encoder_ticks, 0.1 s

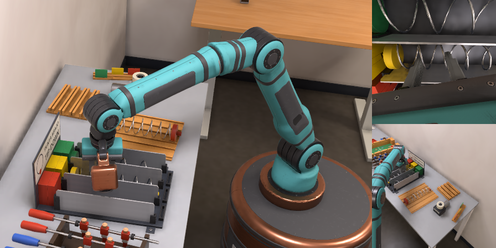R joints -53 27 74 -4 81 -62, 589 672 865, 3 -6 -100, -91 -42 0, 43. Base. Camera 51 1907 2013, 20 -79 -58, -95 -30 9
1448,2355,2884,2008,2970,1346,43,0,0,2048

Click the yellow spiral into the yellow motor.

1451,2361,2875,2006,2972,1343,31,0,0,2048
